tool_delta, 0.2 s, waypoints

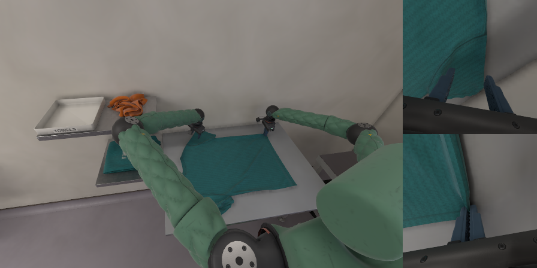R 504 947 1051, 0 100 0, -15 0 99, 3. L -27 875 957, -6 97 25, -76 -21 62, 52. Base. Camera 966, 1 67 74, 100 -2 0

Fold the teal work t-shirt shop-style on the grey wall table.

R500500500500500500498 L487509507500491485497 B500500500
